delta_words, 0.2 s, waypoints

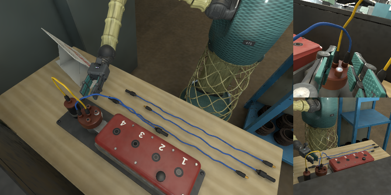R -238 537 411, -19 11 -97, -98 5 20, 35. Camera 1566, 1 81 59, 100 -1 0

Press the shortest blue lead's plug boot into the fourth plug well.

R right 17 up 4 away 14 tipaway 3 ccw 2 tipright 5
